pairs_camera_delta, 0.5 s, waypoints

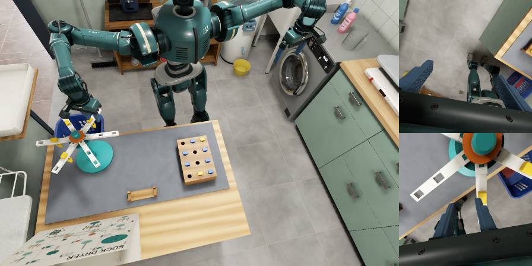R -460 -66 917, -6 49 87, -98 -21 5, 34. L 379 -332 915, -7 49 87, -87 40 -29, 110. Base. Camera 1070, 7 -49 -87

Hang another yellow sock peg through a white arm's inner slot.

R: position x=+130 y=+51 z=-10 rotation rx=+0.2 ry=-11.4 rz=-29.4 | L: position x=+0 y=+0 z=+0 rotation rx=+0.0 ry=+0.0 rz=+0.0 | base forward=+0 left=+0 turn_left=+0.0
